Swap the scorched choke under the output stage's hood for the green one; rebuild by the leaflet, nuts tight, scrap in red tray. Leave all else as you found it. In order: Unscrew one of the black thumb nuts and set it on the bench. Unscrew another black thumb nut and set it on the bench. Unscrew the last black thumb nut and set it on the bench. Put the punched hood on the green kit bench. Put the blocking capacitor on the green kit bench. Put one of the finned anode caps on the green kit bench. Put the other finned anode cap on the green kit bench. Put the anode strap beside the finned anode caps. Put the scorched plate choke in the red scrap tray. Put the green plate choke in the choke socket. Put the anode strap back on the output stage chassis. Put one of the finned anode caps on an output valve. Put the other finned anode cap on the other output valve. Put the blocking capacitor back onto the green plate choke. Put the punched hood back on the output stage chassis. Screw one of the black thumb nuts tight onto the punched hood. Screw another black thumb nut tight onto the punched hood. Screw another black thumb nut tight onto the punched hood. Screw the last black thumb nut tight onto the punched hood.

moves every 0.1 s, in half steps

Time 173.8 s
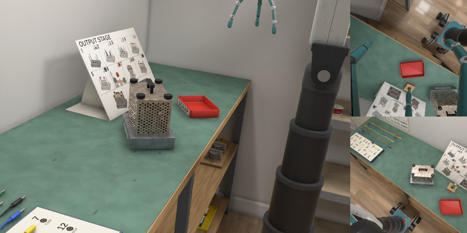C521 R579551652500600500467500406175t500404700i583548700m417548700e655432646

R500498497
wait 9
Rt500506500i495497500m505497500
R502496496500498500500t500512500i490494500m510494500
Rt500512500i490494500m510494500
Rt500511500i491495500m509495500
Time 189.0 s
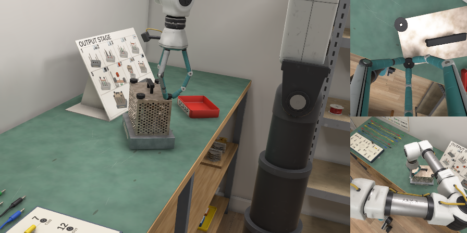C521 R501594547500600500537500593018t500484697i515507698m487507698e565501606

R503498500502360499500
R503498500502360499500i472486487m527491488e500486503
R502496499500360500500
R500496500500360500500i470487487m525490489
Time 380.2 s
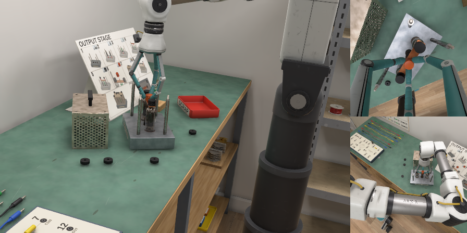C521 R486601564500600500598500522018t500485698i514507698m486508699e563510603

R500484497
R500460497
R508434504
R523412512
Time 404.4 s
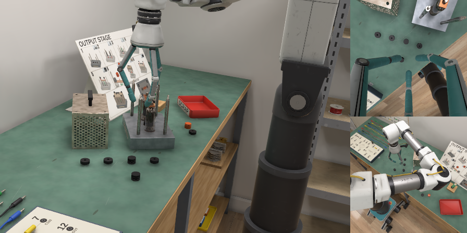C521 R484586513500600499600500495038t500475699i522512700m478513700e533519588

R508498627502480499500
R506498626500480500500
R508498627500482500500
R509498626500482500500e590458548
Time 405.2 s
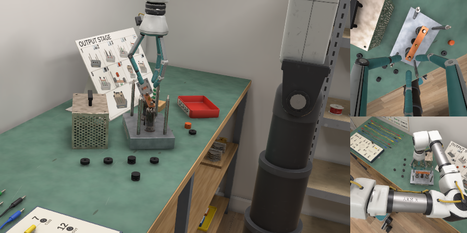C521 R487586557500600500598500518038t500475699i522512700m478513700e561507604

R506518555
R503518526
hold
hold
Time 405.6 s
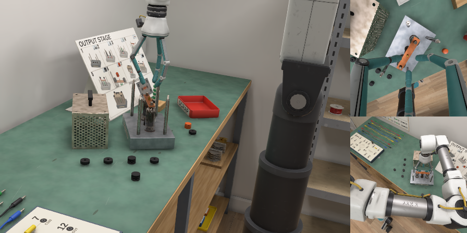C521 R487589564500600500598500521038t500475699i522512700m478513700e565506605

hold
hold
R499516496500502500500
R498536494500506500500
R498554494
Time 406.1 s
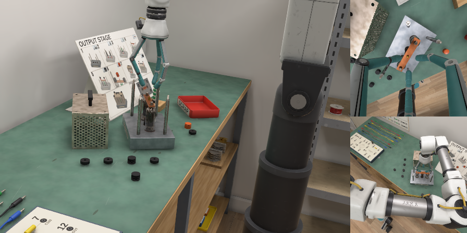C521 R487592564500600500598500520038t500475699i522512700m478513700e565507604

R499560496
R500558497
R502552496t500502500i497498500m502498500
R503536497t500504500i495497500m504497500
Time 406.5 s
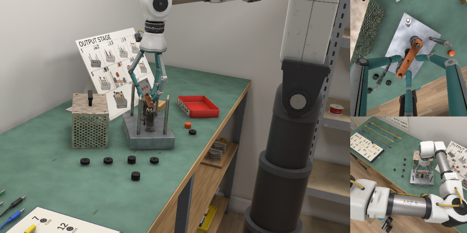C521 R486602564500600500598500518037t500475699i521512700m478513700e564511603

R503516497500498500500t500504500i495497500m504497500
R500504497500496500500t500504500i499499499m504497500
Rt500504500m504497500
R499498496501496502500t500503499i494496498m505496498
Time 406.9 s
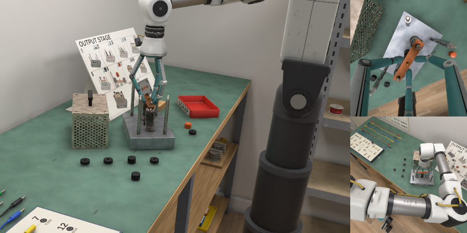C521 R487604564501600500598500520029t500480699i518512699m482512700e564512603

Rt500506498i488492497m510493496
R500498497t500507497i486490496m511492495
R500498497500500500500t500508498i490491497
Rt500509497i494491497m506492498
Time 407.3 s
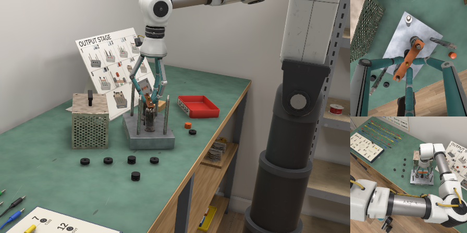C521 R487605564500600500598500521020t500482698i511510698m488510698e564512603

Ri496490498m504492499
R499484496
R500462497t500508498i497489498m503491498
R499430496
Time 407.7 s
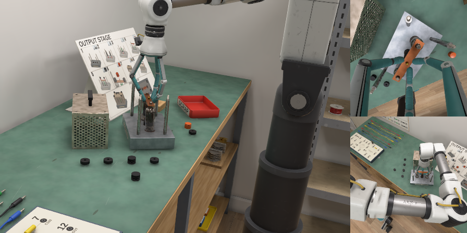C521 R487603564500600500598500521020t500482698i511510699m488510698e564511603

R498402491
R498402466
R497426426i497491497m501492498
R495458389e445504486
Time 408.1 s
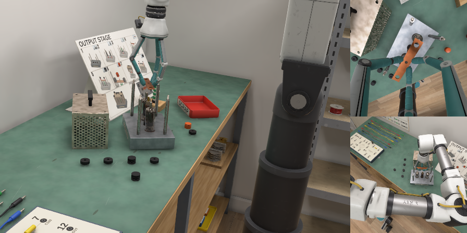C521 R486588559500600500598500521020t500480699i511508699m488508698e562508604

R491482371e426516475
R491492364i492494497m508496497
R492498363
R494496361500498500500
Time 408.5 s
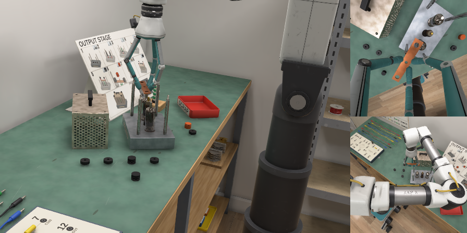C521 R484586538500600500598500521017t500480699i509508698m490508697e548511598

R494498361i495493497m504494498
R493506364
R493518367i496492498m502493499
R494546387i495494497m504495498
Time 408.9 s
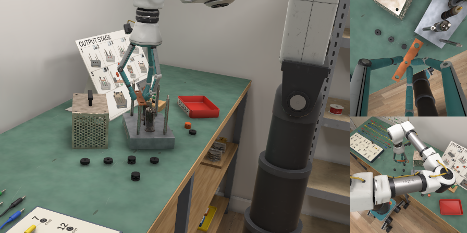C521 R482588515500600500598500522017t500480699i508508697m491508697e532517588

R496578416
R499608447
R501624476498500501500
R502630490
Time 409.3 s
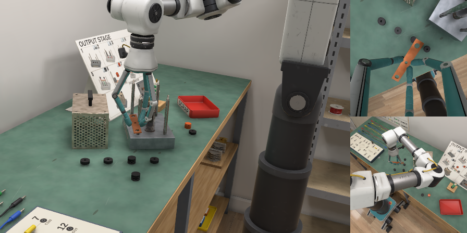C521 R482604504501600500598499522016t500480699i507508697m491508697e527527579

R502628499
R503616497i497493498
R502596499
R503572497
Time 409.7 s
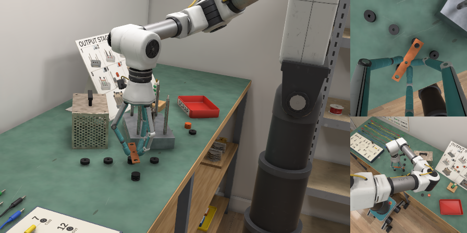C521 R482624504501600500598500522016t500480699i507508697m491508697e530535576

R502550499
R500532497
hold
hold
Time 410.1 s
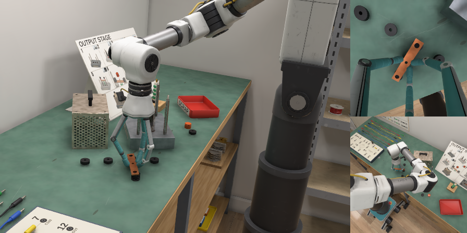C521 R482631504500600500598500522016t500480699i507508697m491508697e531538574

hold
hold
R502498499500498500500t500505498i499496499m502497499
Rt500501500i499500500m500500501
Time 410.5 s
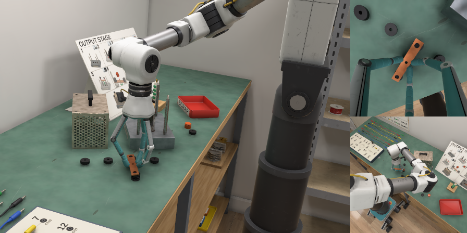C521 R482631504500600500597500522017t500479699i508508697m491508697e532538574

R500498497500496500500t500499500i501500500m499500500
R500498497500496500500t500498500i501501500m498501500
R500498497500496500500t500498500i502501500
R502494499t500498500i503501500m497501500
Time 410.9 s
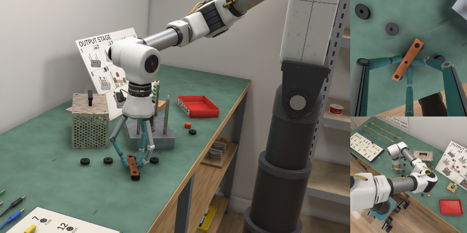C521 R482631504500600500597500524021t500477699i509510697m489509697e531538574

R502474499500500500500t500495500i510503501m492503501
R503450497503504500500t500497500i511503501m491503501
R500418497501506502500i510503502m492503502e489464519
R502394496m495502501
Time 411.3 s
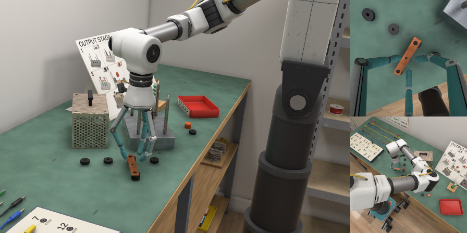C521 R482623504499600500597501523037t500473699i521513699m480513699e531535576

R499376498500502500500m497501501
R502370499i501500500
R503368503i501500500
R503370513t500502500i498498500m501499500
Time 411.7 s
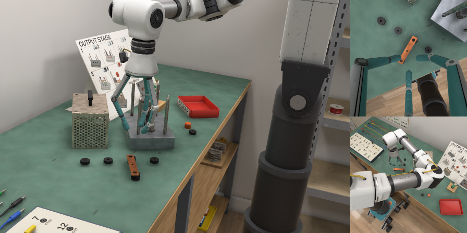C521 R482601504499600500598501522039t500474699i522513699m478513699e528526580

R504386543t500504500i496497500m504497500
R506410577t500504500
R510444608t500504500
R511470625t500504499i495497499m504498499
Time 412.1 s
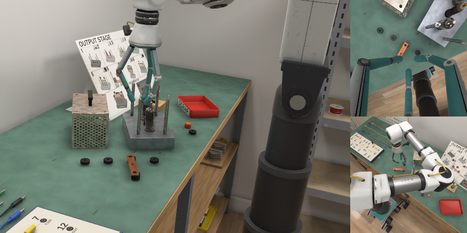C521 R483587518499600500598501522029t500479699i518511699m482510699e533517588

R510488633t500501500i499500500m501500500
R510496636t500502499i497498499m504498499
R510498636t500506499i493496498m508495498
R510498636t500500501i502501501m499500501
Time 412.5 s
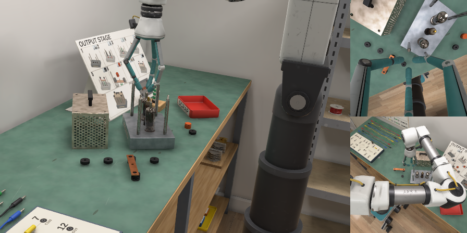C521 R484586541500600500598500522017t500483698i512507698m488507698e549512599

R509498632
R509500623
R507510595
R506518565m499501500
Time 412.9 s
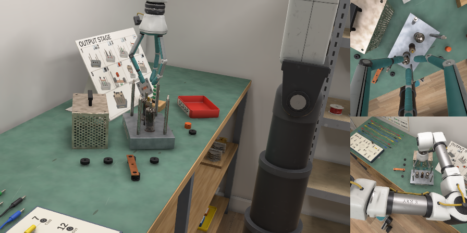C521 R486587561500600500598500522027t500480700i518510700m483510700e562507604

R504516530
R502508512
hold
hold
R498514494500504500500i499500500
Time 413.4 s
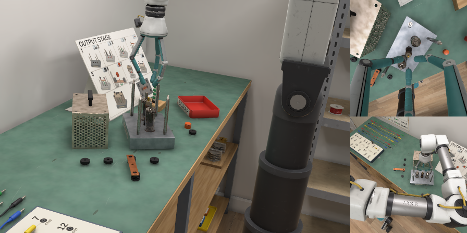C521 R486589564500600500598500522028t500480700i518510700m482510700e564507604

R495530494500506500500
R495544494e493512495
R497548497
R500550497
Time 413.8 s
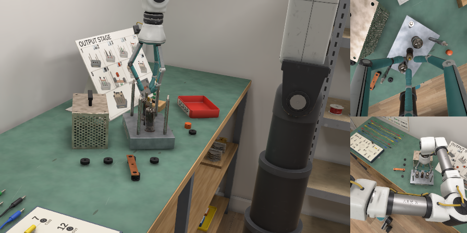C521 R485596564500600500598500520027t500480700i517510700m482510700e563509603

R503550497
R503548497
R503542497t500503500i497498500m503498500
R502526496t500509500i495497500m508496500
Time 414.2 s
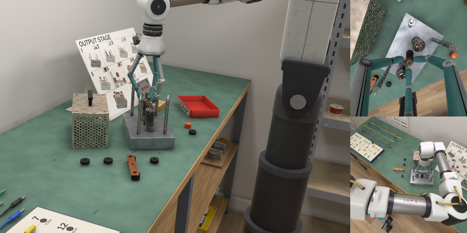C521 R485604564500600500598500520026t500480700i516510700m483510700e563512603

R500512497501498502500t500506500m509495500
Rt500506500i495497500m505497500
R500498497500496500500t500501499i498499499
Rt500507497i491494496m509495496
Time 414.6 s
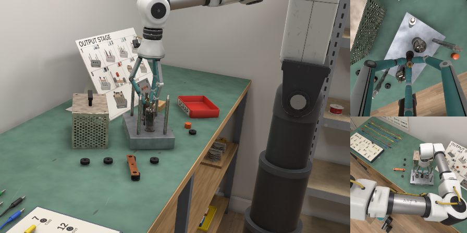C521 R485606564500600500598500521014t500488700i513508700m488507700e562513602

R500498497t500515494i480489491m519489491
Rt500522490i470483485m530483484
Rt500522491i469483485m531483484
hold
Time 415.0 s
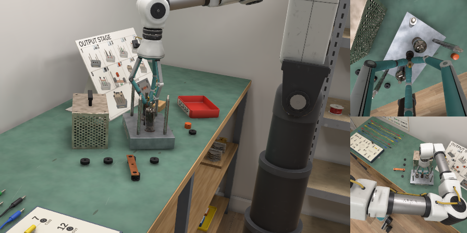C521 R485606564500600500598500521010t500492697i512507699m490506699e562513602

Rt500520492i468483484
R500490497
R500480497
R500468497
R500454497501500502500
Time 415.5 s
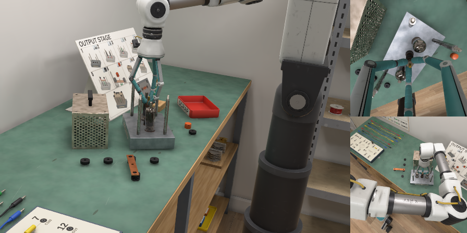C521 R485605564501600500598500522010t500492698i512507699m489506699e563512602

R499438496
R502426496
R509414498
R520406502
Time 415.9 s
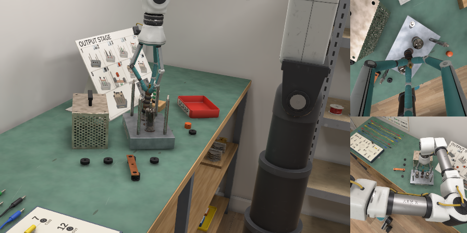C521 R485593564500600500598500522009t500492697i512507699m489505699e563508604

R548420508
R585448516i468484484m532484484
R614476526500502500500
R629492535501502502500
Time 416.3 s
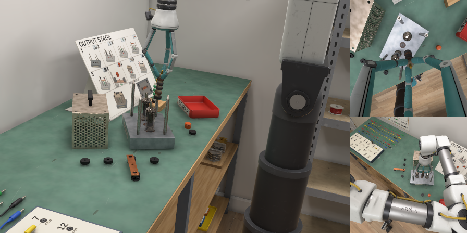C521 R496583566499600500598501521009t500492697i512507699m489506699e575502607

R621496549503506510500
R607498566506514521500
R588498581508520529500
R570498587509522534500t500518493m533485484
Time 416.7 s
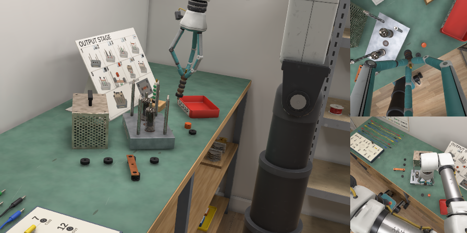C521 R514583577489599504598510515009t500492697i512507699m489506699e602490607

R559498589509522537500
R552498589509524539500e625418451
R549498589507524541500e618424446
R550498591507524541500i467485484m533486484
